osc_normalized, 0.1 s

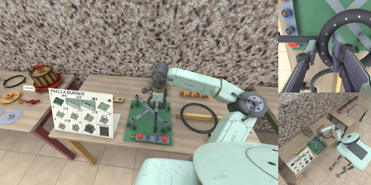R 586 152 200, -1 -1 -100, 100 3 -1, 27. Base. Camera 131 168 785, 68 13 -72, 15 -99 -3

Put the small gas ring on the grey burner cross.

[0.001, 0.077, -0.039, 0.000, 0.000, 0.000, 1.00, 0.000, 0.000, 0.000]
